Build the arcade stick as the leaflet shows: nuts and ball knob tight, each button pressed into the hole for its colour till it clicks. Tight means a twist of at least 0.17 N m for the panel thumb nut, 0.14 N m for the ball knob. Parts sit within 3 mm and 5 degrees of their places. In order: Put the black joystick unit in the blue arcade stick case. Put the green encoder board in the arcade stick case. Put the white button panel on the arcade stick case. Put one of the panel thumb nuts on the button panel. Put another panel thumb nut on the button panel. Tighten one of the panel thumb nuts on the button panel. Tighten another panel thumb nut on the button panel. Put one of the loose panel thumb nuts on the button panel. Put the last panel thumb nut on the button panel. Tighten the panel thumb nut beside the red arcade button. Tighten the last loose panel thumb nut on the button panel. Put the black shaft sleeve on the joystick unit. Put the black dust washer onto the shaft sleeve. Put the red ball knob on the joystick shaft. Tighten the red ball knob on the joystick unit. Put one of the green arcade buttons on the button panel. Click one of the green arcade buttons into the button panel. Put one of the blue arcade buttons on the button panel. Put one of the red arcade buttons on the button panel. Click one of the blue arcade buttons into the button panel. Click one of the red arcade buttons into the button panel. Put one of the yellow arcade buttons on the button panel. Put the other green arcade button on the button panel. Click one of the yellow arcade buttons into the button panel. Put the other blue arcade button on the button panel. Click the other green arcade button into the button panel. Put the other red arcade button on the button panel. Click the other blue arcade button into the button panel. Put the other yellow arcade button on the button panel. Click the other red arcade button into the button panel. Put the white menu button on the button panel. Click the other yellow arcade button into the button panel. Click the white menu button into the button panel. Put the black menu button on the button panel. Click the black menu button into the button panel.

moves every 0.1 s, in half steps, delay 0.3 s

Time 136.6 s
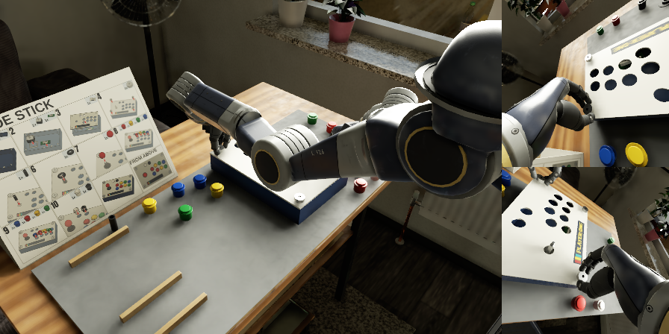C537 R556654460500600500453500588019t515529624i524562625m507563625r490543556l478542551e633632415 L480654476499600500463500407019t517471625i524437625m506438626r490457556l478458551e509603397

R498506500500408500500t500495501i500506501m500504501r500500503 L499510506500408498500t499504500r500501502
R496504502500408500500t500497501r500499504l501498505 L497508506500408500500t498503500m500496500r500502506l501502505
R494504503500408502500m500502500r500499503l501499504 L493508507500408500500t498501500r500501504l501501504
R496506502500408502500r500498506l501498504 L493506509500408500500m501499500l501502504
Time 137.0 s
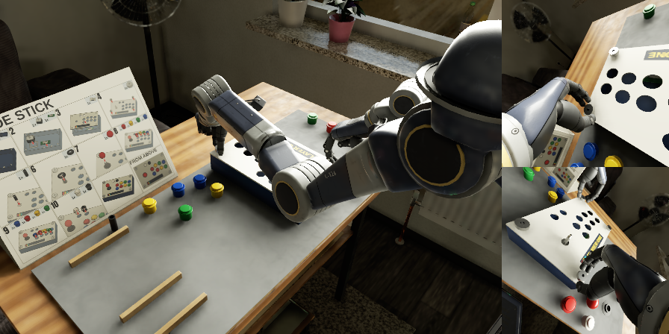C537 R557654459501600500413501549027t515526624i524567625m507568625r490543557l478541551e635631412 L480654476500600500520500402028t517475624i524432625m506433626r490458556l478459551e518614391

R496506502500408500500t500506500i500495500m500495500r500498506l500500505 L493506509498408500500t499494500i500504500m501505500r500500505l500500505
R496506502498408500500m500496500 L493506509498408502500
R498506502498408498500t500506500i500494500m500495500 L495512509496408502500i500504500m500506500
R498504502500408498500t499500500i500495500m500495500 L497524504494408501500t500495500i500504500m500505500
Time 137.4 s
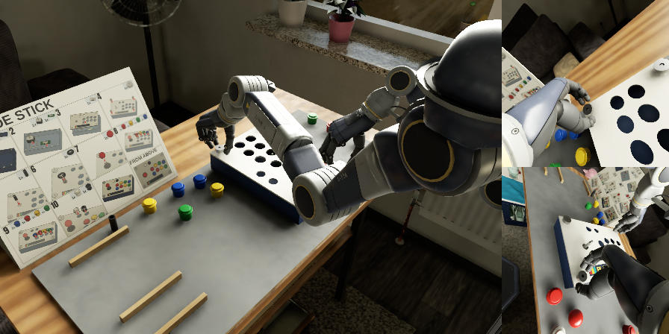C537 R556654460500600501402500481032t515524625i524570626m507570625r490541563l479539556e626633419 L480654476501600501578500437032t515477624i524430625m506430626r490459561l479461556e527618392

R496504502500424500500t500505498i500498499m500498499l501500500 L496528502492424499500t500501500i500504500
R496504502498460500500t501516495i499494497m499495497r500501498l501500498 L498524502492460499500t500497499i500501500m500503499
R496504502498506498500t502525491i498489496m499491495r500500497 L497518504494506499500t502485495i499505498m499508496r500500498l501500498
R496504500500556498500t502527489i498486495m499488495r500500497l501500497 L497510506496556498500t503474491i499509497m499512494r500500497
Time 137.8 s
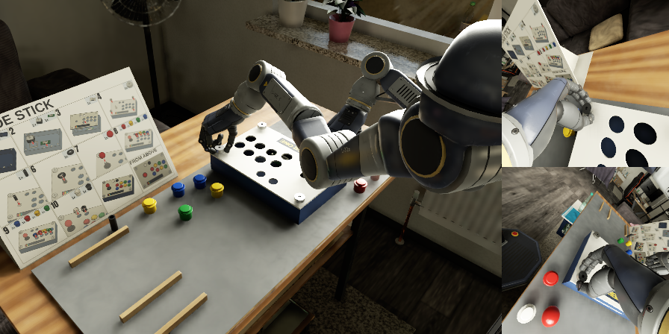C537 R556654460499600501436500423021t515528625i524564626m507564625r490540566l478539560e614633433 L480655476500600500600500500020t515471625i524436625m507436626r490459566l478461560e529608404

R496504498502590500500t503527489i498485495r500500497 L495502507500590500500t503474491i499509497m499513494l501500497
R496504498500602500500r500500497l501500498 L495500505502602502500t501478492r500500497
R496504500500604500500m500488495r500500497l500500498 L493500505500604500500t500476491i498509497m500514494r500500497l501500498
R494504503500602500500r500500497l500500498 L493500507500602500500t499478492m500513494l501500498
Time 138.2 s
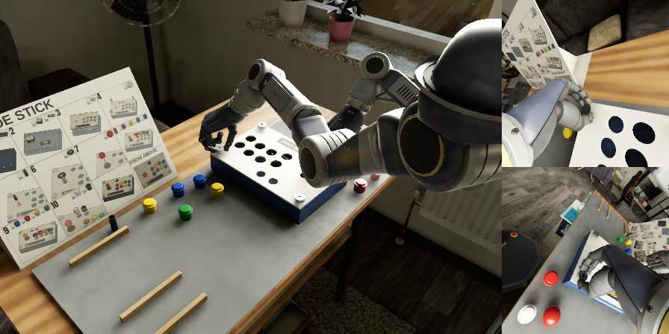C537 R556654460500600501424500436015t515532623i524563625m506562624r490540563l479540557e614633433 L480655476501600499598499482015t517468624i523439624m506437625r490459564l479461558e529608404

R496504502500600500500t504524491i497488496m500489496l500500498 L493502507502600500500t498481493i499508497m500512495r500500497l500500498
R496504502502598500500t504523491i497489496m500490496r500501497l500501498e575472416 L491502507502596500500t497483494i499507498m499511496l500500498
R496504502502594500500t503522492m500491496l500501498 L491508509500592498500t497484495m500510496r500499497l500500498
R496504502500590500500t502520493m500492497l500501498 L493518507498592496500t496485495i499506498l500499498
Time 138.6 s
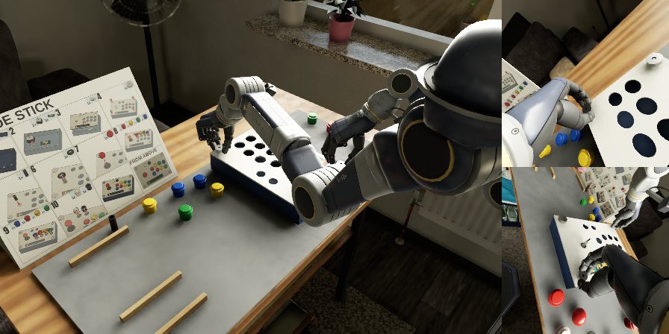C537 R556654460501600500400501508015t514532624i524562625m505562624r490540559l479540554e628633418 L481655476500600499558499419015t518468624i523438624m506437625r490459561l479460555e526618391

R494504503500590500500i498489496r500501499 L494528503495592493500t496486495i499505498m500509496r500499498l500499498
R494504503500582500500t502519493l500501499 L498540498493582489500t496487496i499504499m499508497r500499498
R496502502500550502500r499501499 L498542496493548489500t496488496l500499499
R496502502r499501499 Lt496486495m500508496r500499499l500499499
